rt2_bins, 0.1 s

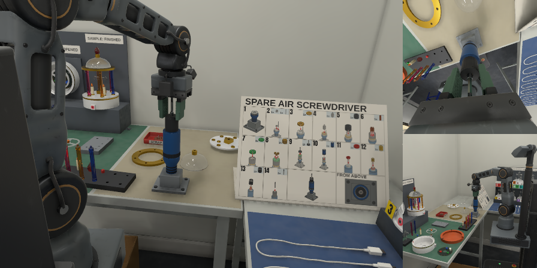R 372 -202 229, 0 0 -100, -33 -95 0, 37. Base. Camera -341 -247 447, 93 -5 -36, -4 -100 5

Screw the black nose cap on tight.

0 128 128 128 128 128 128 125 128 128 128
